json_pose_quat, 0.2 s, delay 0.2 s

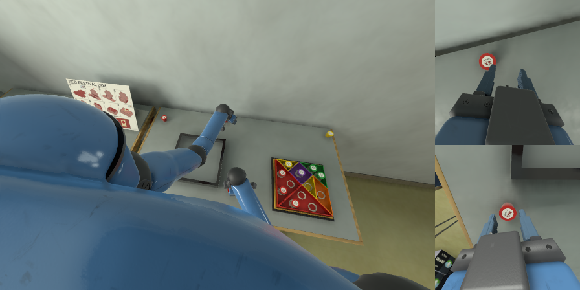R 284 31 57, 0 0 -100, 90 44 0, 50. L 710 205 66, 49 -9 -87, -18 -98 1, 50. Base. Camera 91 28 850, 45 20 -87, 41 -91 0
{"right": {"position": [0.284, 0.031, 0.057], "rotation": [0.002, 0.531, 0.847, -0.001], "gripper": 0.050}, "left": {"position": [0.710, 0.205, 0.066], "rotation": [0.026, 0.962, -0.084, 0.259], "gripper": 0.050}, "base": [0.000, 0.000, 0.000]}

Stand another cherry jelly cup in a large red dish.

{"right": {"position": [0.284, 0.032, 0.057], "rotation": [0.000, 0.531, 0.847, 0.001]}, "left": {"position": [0.741, 0.248, 0.063], "rotation": [0.011, 0.965, -0.040, 0.258]}}
